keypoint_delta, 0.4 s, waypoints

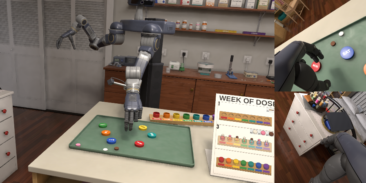R -523 190 1760, 0 100 0, -94 0 -35, 96, tips 15 -12 123, 21 106 124, 4 106 125, -13 107 122, -28 104 102. L -10 416 934, 0 100 0, -7 0 100, 52, tips 15 -13 124, 24 -81 126, 7 -80 125, -10 -40 66, -21 -39 59. Base. Camera 1290, 2 27 96, 100 -7 0

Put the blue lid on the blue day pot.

Rt500500500i500500500r500500500 L437522466499501504499500495t500500500i500500500m500500500r500500499l500500500 B500500500
